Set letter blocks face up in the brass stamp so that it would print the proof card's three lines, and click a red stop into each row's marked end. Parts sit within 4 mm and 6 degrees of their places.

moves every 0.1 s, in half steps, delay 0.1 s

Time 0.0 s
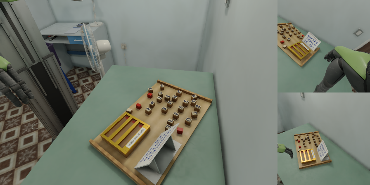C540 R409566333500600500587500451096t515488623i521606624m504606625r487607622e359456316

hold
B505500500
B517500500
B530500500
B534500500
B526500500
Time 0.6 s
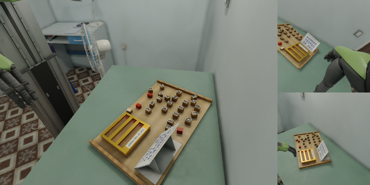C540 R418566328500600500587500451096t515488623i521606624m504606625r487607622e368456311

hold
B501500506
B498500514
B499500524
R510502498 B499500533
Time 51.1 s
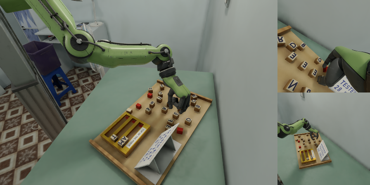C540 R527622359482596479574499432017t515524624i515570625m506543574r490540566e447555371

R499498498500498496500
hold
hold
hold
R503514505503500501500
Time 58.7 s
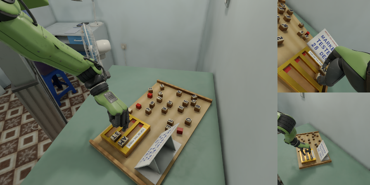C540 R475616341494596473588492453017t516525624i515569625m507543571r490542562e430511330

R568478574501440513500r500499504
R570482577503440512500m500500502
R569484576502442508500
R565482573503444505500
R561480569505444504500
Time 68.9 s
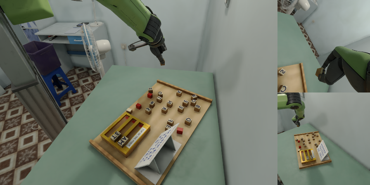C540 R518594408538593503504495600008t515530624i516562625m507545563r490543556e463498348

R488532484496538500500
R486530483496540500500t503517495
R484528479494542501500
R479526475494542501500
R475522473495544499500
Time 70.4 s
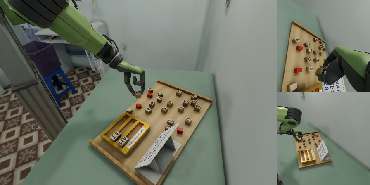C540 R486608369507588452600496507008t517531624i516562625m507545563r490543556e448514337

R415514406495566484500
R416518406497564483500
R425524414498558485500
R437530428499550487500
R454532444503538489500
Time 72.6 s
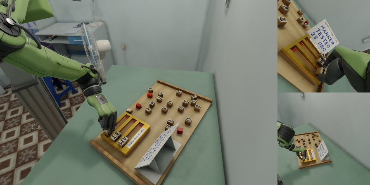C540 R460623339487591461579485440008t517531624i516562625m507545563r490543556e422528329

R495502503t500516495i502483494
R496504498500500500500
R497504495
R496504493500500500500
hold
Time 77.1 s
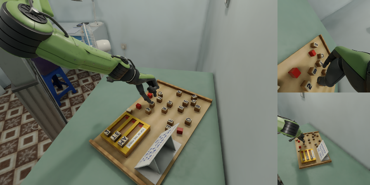C540 R504622379537588471555504583019t515523624i515570625m507544574r490540566e436529334

R499526498505490493500
R497526499505494493500
R498524501505496493500
R498522501503498494500
R498518501500500496500t500505500i500495500
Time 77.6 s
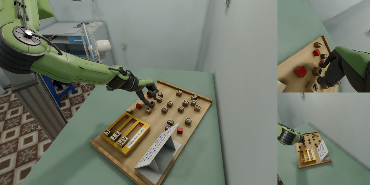C540 R504629379544587477551497586019t515523624i515570625m507544574r490540566e427540335

R498510501t500501500i500499500
R499506498t500506499i501494499m500500499r500500499
R499504498500500500500t499503500i500496500m499500500r500500501
R500502500
Rt500502501i500498501m500500501r500500501
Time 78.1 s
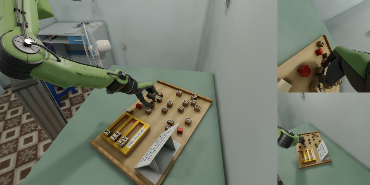C540 R504631379545586477551497586011t515528624i515565625m506543574r490540566e425543336

Rt500503500i500496500
Rt500504500
Rt501505498i501493498m500500499r500500499
R500496500t501512496i502488496m500500497r500500497
R500488500499500503500t502517495i503483494
R502478499497502506500i502485495m500500497r500500497
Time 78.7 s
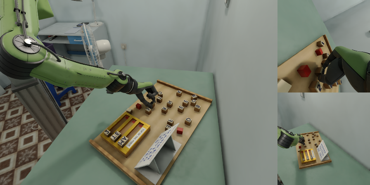C540 R504630379545586477551497586008t515530624i516562625m506544573r490541565e426541335

R502464499494506510500i502484495m500500497r500500497
R501458502493512511500m500500497r500500497
R497468499493522508500m500500497r500500497
R493480495496534505500
R487484489497540502500i503484494m500500497r500501497
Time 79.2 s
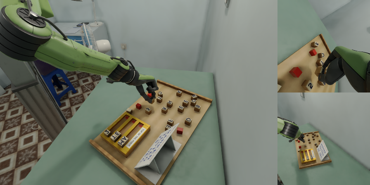C540 R503622378534588467561506579007t515530624i515562625m507544568r490541560e436529334

R483484487497540502500
R480484486497540499500
R479484484497540499500t501517495m500500497r500501498
R475482480498540497500
R470482476498542497500
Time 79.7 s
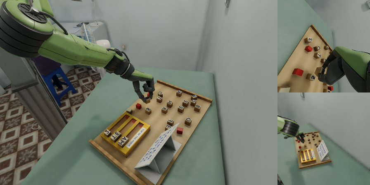C540 R498618374519587455586507550008t515530624i516562625m507544565r490542557e437527334

R464482474497542495500m500501499r500501499
R458482471496542493500
R450482466495546491500
R445484460494550490500
R436486454495554487500
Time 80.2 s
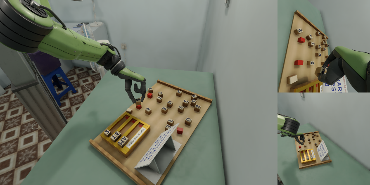C540 R487612365504585448600502510008t515530624i516562625m507545563r490543556e436525333

R433490448495556487500
R433500444495556487500
R438512441495554487500
R447522445494550490500
R459528452495542491500
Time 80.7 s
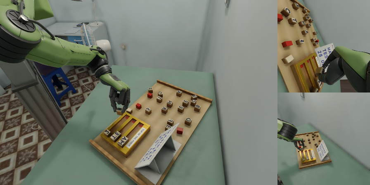C540 R469613350487584447591488460008t515530624i516562625m507545563r490543556e424533331

R469526462498532492500
R480520473499522494500t503517495
R490510487
hold
hold
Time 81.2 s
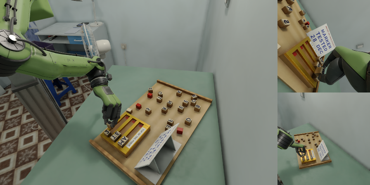C540 R463618343480584449579483441008t515530624i516562625m507545563r490543556e419537332

hold
hold
R500510500501502502500
R502518499504502502500
R502520499505502501500
R502518499
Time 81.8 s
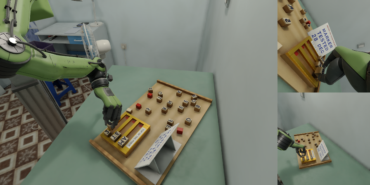C540 R463620343479584451579485441008t515530624i516562625m507545563r490543556e417540333

R500512500503502501500
R500508500
R498504501
R495502503503500501500
R493502504
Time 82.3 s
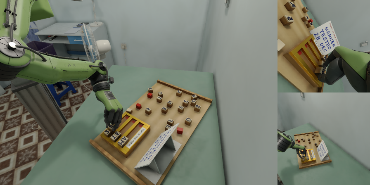C540 R463623343478585453578487439008t515530624i516562625m507545563r490543556e416541333

R495502503
R496504500
R496504498
R497504495
R497502495
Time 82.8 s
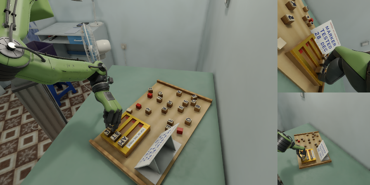C540 R462624342477586454578488439007t516531624i516563625m507545563r490543556e416541333

R498502497
hold
hold
hold
R500500500t501508498i501491498
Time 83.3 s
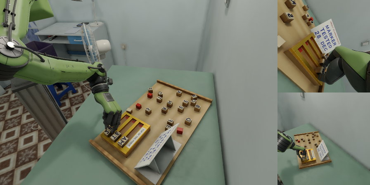C540 R462624342477586454578488439007t516531624i516563625m507545563r490543556e415541333

R500502500t500501500i500499500
Rt500499500i500502500
Rt500497500i500503500
Rt500496500i500503500
Ri500502500
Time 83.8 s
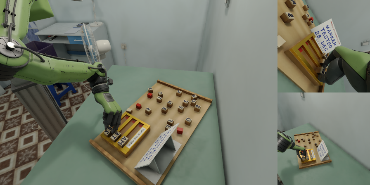C540 R462625342477586454578488439011t515529624i516566626m507545563r490543556e415541333

Rt501497500
hold
hold
Rt500501500
Rt500501500
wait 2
R500492500
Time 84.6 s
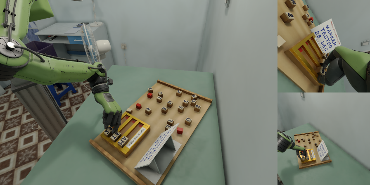C540 R462625342477586454578488439014t516527624i516567626m507545563r490543556e415541333

R500484504496500498500
R507474517497500495500t500499500m500499504r500499503
R516464532499502494500t499499500m500500506r500498506
R532462551499506491500m500500506r500498507
R548464563505512488500i499501500m500500506r500498506
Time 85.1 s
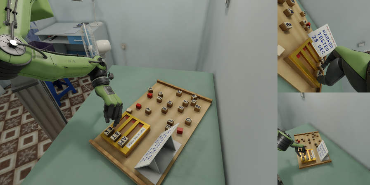C540 R466617348481586453576483438015t515526624i516567626m507544568r490541561e418542334

R570476566511514487500m500499505r500499504
R593486564514516485500r500500503
R607496558518518483500r500500502
R613504548521518484500m499500501
R617508543522518483500
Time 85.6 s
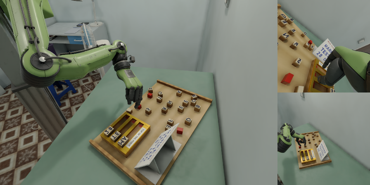C540 R490615365487594469563483424015t515526624i515568626m507543573r490540566e427561349

R619508538523518480500
R619510535525516479500m500500501
R617512532526516478500
R619512531527518475500
R618512529527518475500
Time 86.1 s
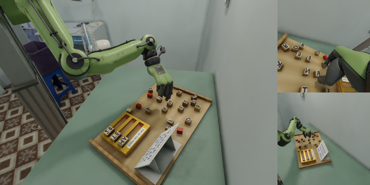C540 R523618377501600493546493412015t515526624i515568626m506543574r490540566e444568369

R609514525527518475500
R595516521524516477500
R574516517521514481500
R554516513517510486500
R528510505
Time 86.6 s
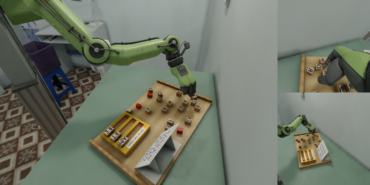C540 R547622384518597514534507406015t515526624i515568626m506543574r490540566e457566384

R509504499502502496500
R499500498
hold
R502502499500500500500
R515512503503500501500
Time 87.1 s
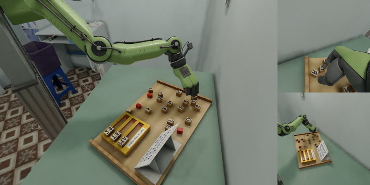C540 R549622384520597515533508406015t515526624i515568626m506543574r490540566e458565385

R527524510507498500500
R524528509507498500500
R512524505504500500500
R503520501503500501500
R500516500t500504500i500495500
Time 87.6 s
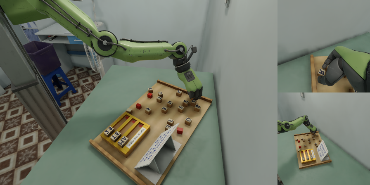C540 R553629386519596520534513407015t515526624i515568626m506543574r490540566e463562391

R499512498502500499500t500505500i500494500
R502508499t500505500i501494500
Rt500504500i501494500
Rt500504500
Rt500501499i500497499
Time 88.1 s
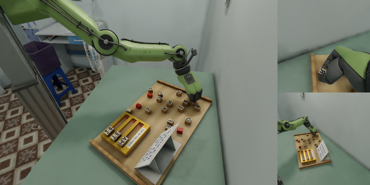C540 R553631386519596521534514407007t515531625i516562626m506543574r490540566e464562392

Rt501507498i501492497m500500499r500500499
Rt501513496i502486495m500500497r500500497
Rt502518494i503483494
R500496500i502484494m500500497r500500497
R500480500497500499500i502484494m500500497r500500497
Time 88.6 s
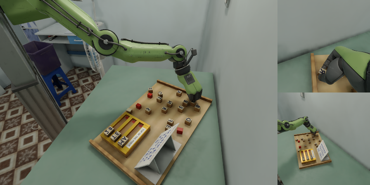C540 R553631386519596521534514407004t516532624i516560625m506543571r490540563e464562392

R501464497495498499500t501516495m500500497
R506450483491492492500m500500497r500500497
R512446465487484482500m500500497r500501497
R511456452484474472500
R505472444482468469500m500500497r500501497
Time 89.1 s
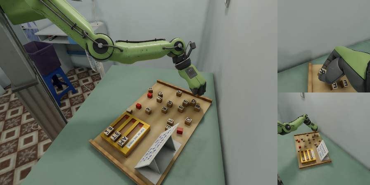C540 R556619379529595514545499411005t515532624i516560625m506544567r490541558e457564380

R492488449487470473500
R481496460490474478500m500500497r500501498
R475500468493478483500
R470500471495478487500
R467502475497480490500m500501499r500501500
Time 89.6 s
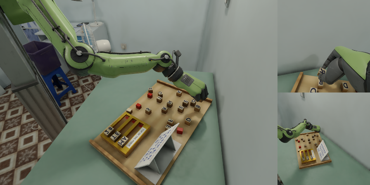C540 R552617368544589515564481426005t515532624i516560625m506544564r490542556e445561361

R465500476498480492500
R465500479499480494500
R463500480501480497500
R462500483502480499500
R463500484503480501500
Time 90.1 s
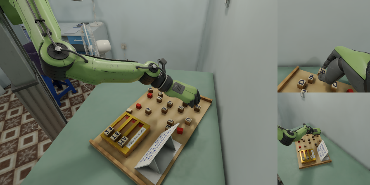C540 R542616362544587523576478439005t515532624i516560625m506545563r490543556e437552346

R463498484502480503500
R463496484501480506500
R464496486502478508500
R465496488503478510500
R465496488504478514500
